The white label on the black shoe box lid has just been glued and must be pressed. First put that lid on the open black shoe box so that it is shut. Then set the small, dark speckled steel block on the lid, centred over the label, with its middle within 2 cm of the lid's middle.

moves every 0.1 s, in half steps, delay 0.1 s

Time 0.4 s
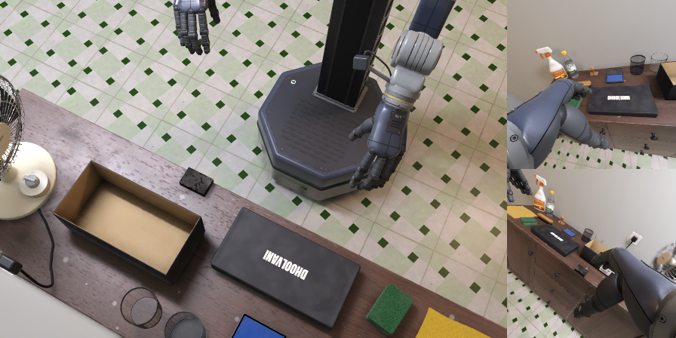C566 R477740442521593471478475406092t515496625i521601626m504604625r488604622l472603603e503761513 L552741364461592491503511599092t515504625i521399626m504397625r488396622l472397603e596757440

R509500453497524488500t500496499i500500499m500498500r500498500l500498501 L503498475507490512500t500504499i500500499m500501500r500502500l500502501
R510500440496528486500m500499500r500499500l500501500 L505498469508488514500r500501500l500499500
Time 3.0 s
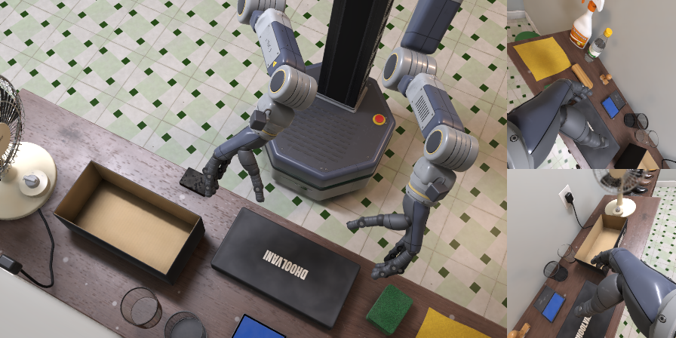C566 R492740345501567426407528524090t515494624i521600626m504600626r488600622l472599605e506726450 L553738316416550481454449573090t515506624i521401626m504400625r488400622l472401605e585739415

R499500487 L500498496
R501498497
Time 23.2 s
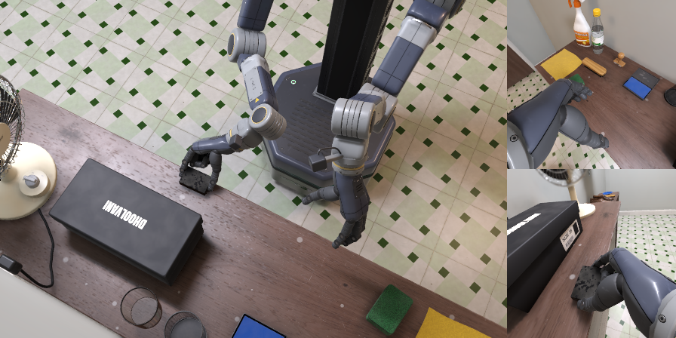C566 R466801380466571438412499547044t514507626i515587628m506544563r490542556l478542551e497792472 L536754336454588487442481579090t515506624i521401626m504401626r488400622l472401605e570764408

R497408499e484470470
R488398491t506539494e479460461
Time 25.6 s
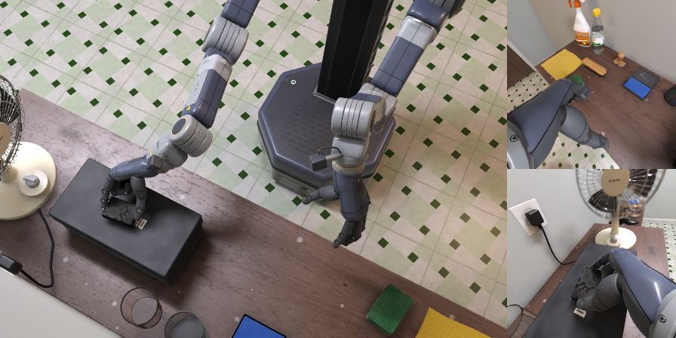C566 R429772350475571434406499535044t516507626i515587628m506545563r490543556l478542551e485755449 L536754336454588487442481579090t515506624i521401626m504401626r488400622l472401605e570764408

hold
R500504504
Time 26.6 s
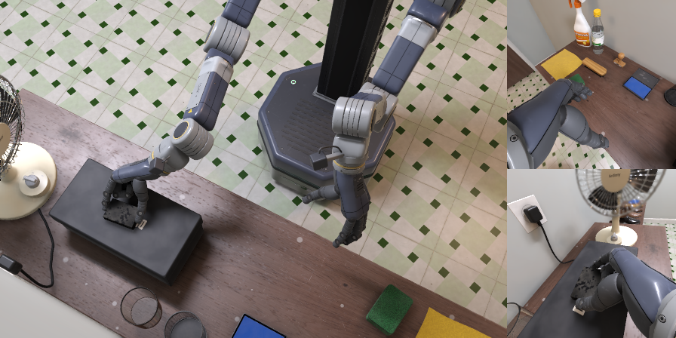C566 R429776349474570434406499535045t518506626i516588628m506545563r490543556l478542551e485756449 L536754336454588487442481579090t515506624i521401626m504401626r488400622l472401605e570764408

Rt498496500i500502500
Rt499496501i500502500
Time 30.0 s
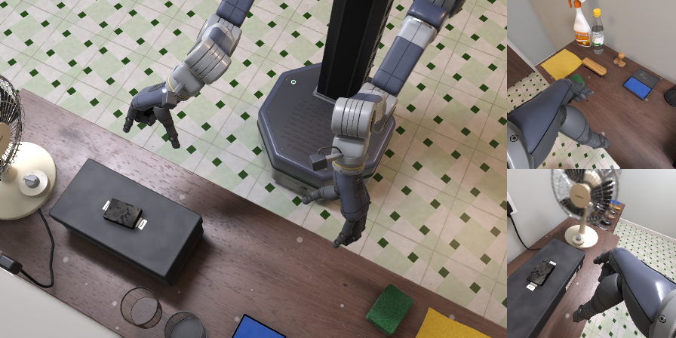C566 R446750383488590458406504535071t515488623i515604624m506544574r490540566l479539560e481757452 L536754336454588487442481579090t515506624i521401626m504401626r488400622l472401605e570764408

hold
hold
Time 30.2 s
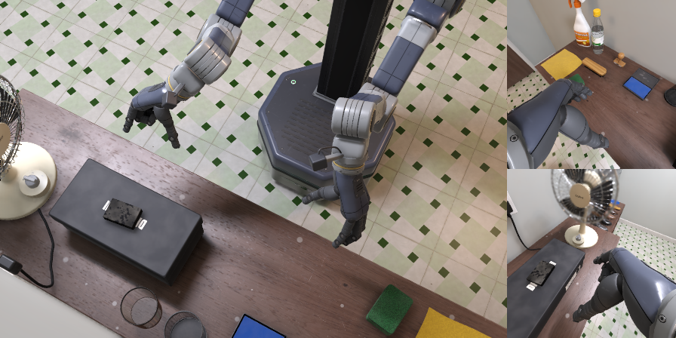C566 R446750383488590458406504535071t515488623i515604624m506544574r490540566l479539560e481757452 L536754336454588487442481579090t515506624i521401626m504401626r488400622l472401605e570764408

hold
hold
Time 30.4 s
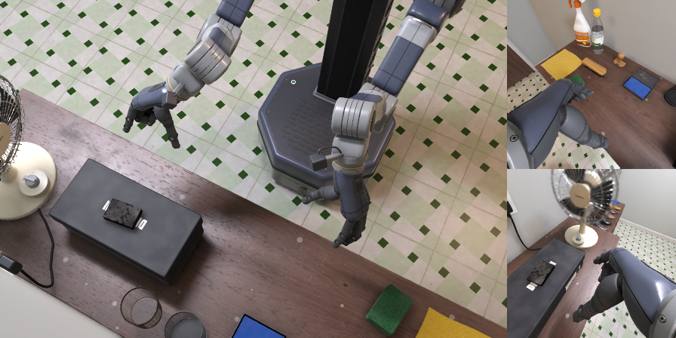C566 R446750383488590458406504535071t515488623i515604624m506544574r490540566l479539560e481757452 L536754336454588487442481579090t515506624i521401626m504401626r488400622l472401605e570764408

hold
hold
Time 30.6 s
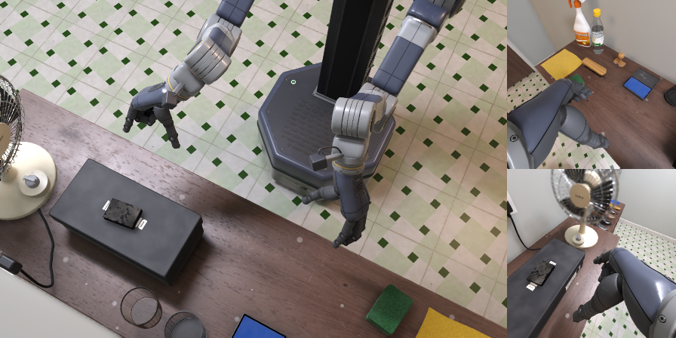C566 R446750383488590458406504535071t515488623i515604624m506544574r490540566l479539560e481757452 L536754336454588487442481579090t515506624i521401626m504401626r488400622l472401605e570764408

done
